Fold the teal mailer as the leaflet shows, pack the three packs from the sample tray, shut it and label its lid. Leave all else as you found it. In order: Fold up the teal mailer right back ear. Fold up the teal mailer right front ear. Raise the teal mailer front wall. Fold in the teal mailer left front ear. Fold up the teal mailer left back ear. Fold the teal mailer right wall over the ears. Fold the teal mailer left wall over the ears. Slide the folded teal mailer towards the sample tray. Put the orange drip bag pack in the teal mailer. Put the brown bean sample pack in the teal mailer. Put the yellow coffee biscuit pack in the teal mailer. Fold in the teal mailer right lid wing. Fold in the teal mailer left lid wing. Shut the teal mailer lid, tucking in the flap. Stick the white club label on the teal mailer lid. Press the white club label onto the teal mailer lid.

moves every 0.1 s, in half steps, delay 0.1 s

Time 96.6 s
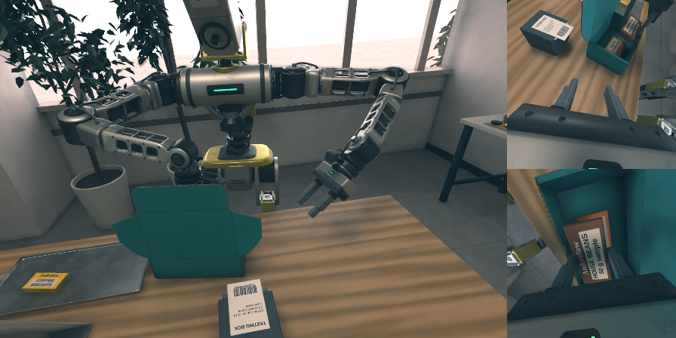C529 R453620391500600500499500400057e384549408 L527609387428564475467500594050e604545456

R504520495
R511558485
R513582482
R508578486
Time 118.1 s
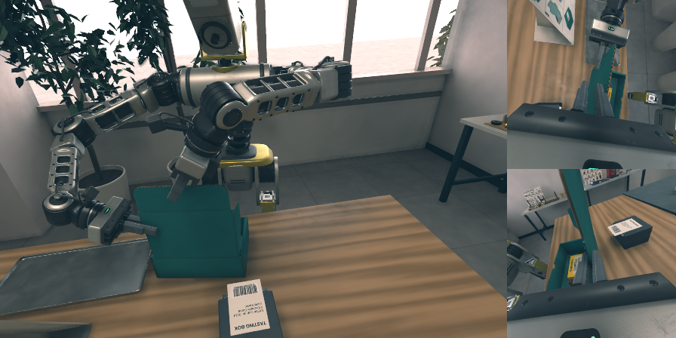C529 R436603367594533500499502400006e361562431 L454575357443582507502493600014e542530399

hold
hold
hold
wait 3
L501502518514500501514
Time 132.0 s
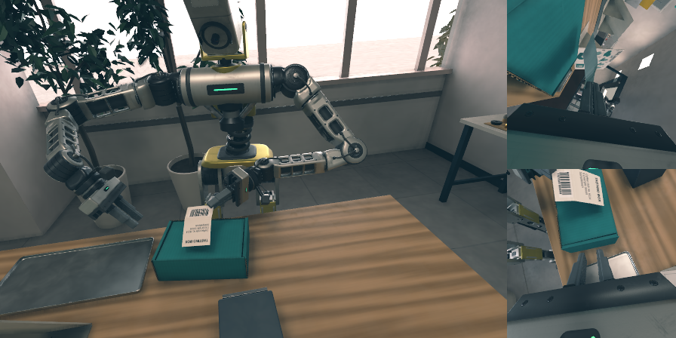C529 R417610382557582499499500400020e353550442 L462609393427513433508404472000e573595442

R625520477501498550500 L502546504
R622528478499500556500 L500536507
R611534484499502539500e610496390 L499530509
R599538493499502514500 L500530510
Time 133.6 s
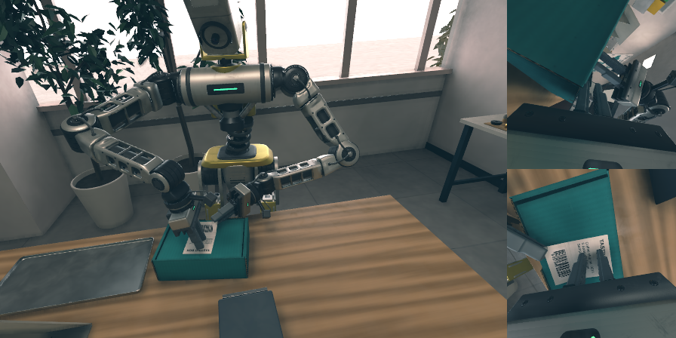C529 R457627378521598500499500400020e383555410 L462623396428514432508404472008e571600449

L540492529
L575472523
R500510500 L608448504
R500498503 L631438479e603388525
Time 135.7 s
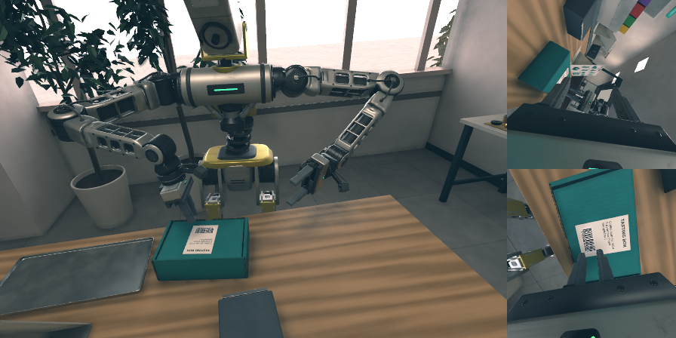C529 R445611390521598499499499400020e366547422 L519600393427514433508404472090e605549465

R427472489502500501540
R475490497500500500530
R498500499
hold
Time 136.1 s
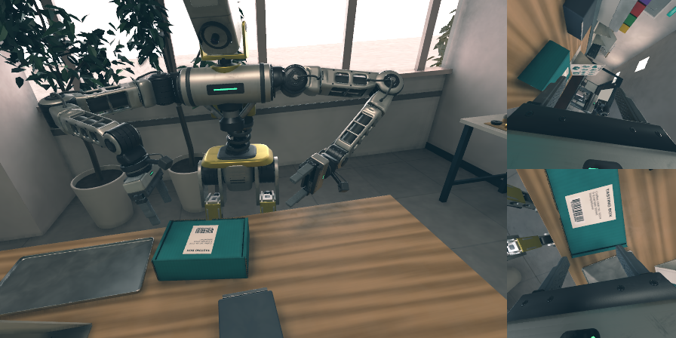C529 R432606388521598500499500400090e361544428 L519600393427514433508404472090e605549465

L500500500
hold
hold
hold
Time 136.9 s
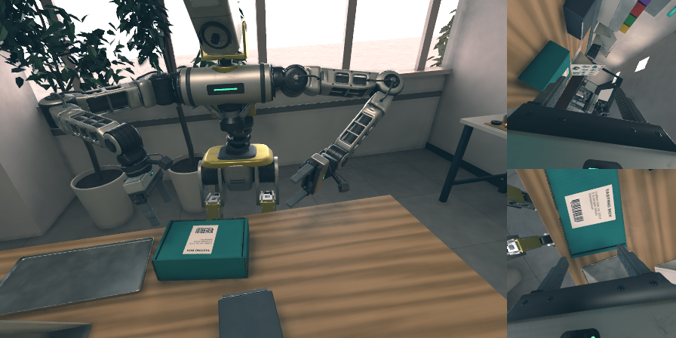C529 R432606387521598500499500400090e361544428 L519600393427514433508404472090e605549465

done
